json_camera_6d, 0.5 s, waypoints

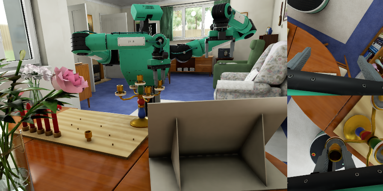R 82 -69 1042, 5 96 26, -90 16 -42, 30. L 384 -206 1024, 4 96 26, 99 -2 -11, 110. Base. Camera 427, -5 -96 -26
{"right": {"position": [0.082, -0.069, 1.042], "rotation": [0.443, 0.210, -0.872, -0.895, 0.157, -0.417], "gripper": 0.030}, "left": {"position": [0.384, -0.206, 1.024], "rotation": [0.101, -0.264, 0.959, 0.994, -0.015, -0.109], "gripper": 0.110}, "base": [0.000, 0.000, 0.000]}

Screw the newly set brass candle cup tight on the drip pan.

{"right": {"position": [0.081, -0.069, 1.040], "rotation": [-0.663, 0.224, -0.714, -0.747, -0.136, 0.650], "gripper": 0.017}, "left": {"position": [0.384, -0.206, 1.024], "rotation": [0.101, -0.264, 0.959, 0.994, -0.015, -0.109], "gripper": 0.110}, "base": [0.000, 0.000, 0.000]}
